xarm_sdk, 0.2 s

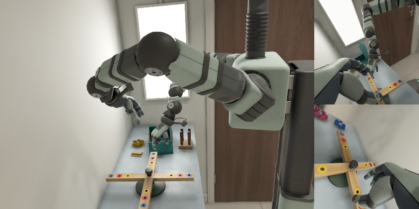R 439 -42 161, -1 1 -100, 70 72 0, 28, tips 12 11 104, 13 67 106, 5 37 62, -8 34 55. L 442 143 398, -47 -12 -88, -25 97 0, 53, tips 12 -7 105, 20 -72 106, 6 -72 105, -9 -34 55. Base. Camera 102 844 720, 33 -88 -34, -94 -32 -8
right.set_servo_cartesian([439.3, -41.9, 161.3, -179.9, -0.6, 135.7])
right.set_gripper_position(293)
right.move_thumb(12.0, 11.5, 104.2)
right.move_index(13.3, 67.0, 105.7)
right.move_middle(5.2, 36.7, 62.2)
right.move_ring(-8.2, 33.6, 55.2)
left.set_servo_cartesian([442.5, 142.8, 398.0, 179.9, -28.7, -165.2])
left.set_gripper_position(555)
left.move_thumb(12.3, -6.5, 104.6)
left.move_index(19.5, -71.7, 105.8)
left.move_middle(5.7, -71.9, 105.5)
left.move_ring(-8.7, -33.6, 55.0)
base.move(0.0, 0.0, 0.0)

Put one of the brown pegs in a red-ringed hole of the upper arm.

right.set_servo_cartesian([433.6, -48.4, 165.2, -180.4, -1.8, 134.4])
right.set_gripper_position(282)
right.move_thumb(12.1, 13.5, 104.2)
right.move_index(12.8, 65.0, 105.2)
right.move_middle(5.2, 36.1, 62.1)
right.move_ring(-8.2, 33.6, 55.3)
left.set_servo_cartesian([442.6, 142.8, 397.9, 179.9, -28.7, -165.3])
left.set_gripper_position(554)
left.move_thumb(12.6, -6.0, 104.5)
left.move_index(19.3, -71.1, 105.7)
left.move_middle(5.7, -71.8, 105.5)
left.move_ring(-8.7, -33.7, 54.6)
base.move(0.1, -0.1, 0.0)
